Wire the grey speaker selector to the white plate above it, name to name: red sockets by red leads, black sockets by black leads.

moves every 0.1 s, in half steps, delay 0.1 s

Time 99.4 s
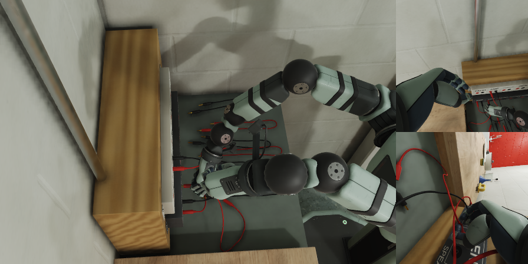C560 R495806377444583498504500400005t515526591i515552592m505536562r492534556e566716416 L508695339492580560590479539008t513471605i518450605m503450605r490449602e601682303

R502500499i501495500
Rt500502500i501495500
Rt500503500i501495500
Rt500499500i500499500
Rt501509495i502491494m500500499r500500499
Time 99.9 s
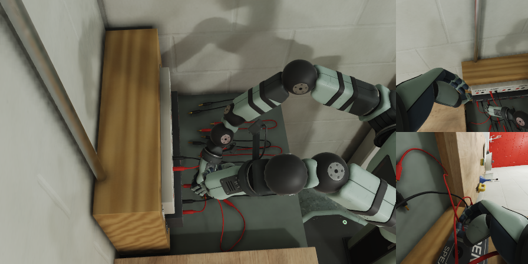C560 R495806377444583498504500400000t515530591i516545592m505536562r492534556e566717416 L508695339492580560590479539008t513471605i518450605m503450605r490449602e601682303

Rt503518488i504483486m500500497r500500497
Rt504524482i506478480
Rt503521486i505481485m500500497
R499498498t502515491i503485490m500500497r500500498
R498496499t501511494i502489493r500500498
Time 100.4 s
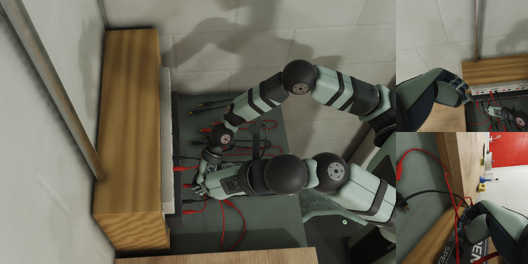C560 R495806377445583498504500400000t515532590i516544591m505537559r492534553e566717416 L508695339492580560590479539008t513471605i518450605m503450605r490449602e601682303

R494494500t501512493i502488492m500500497r500500498
R487494499t502515491i503486490r500500498
R481496499t502517489i503484488m500500498r500500498
R477496498t503519488i504482486m500500498r500500498
R473494499t503521486i505481484r500501498
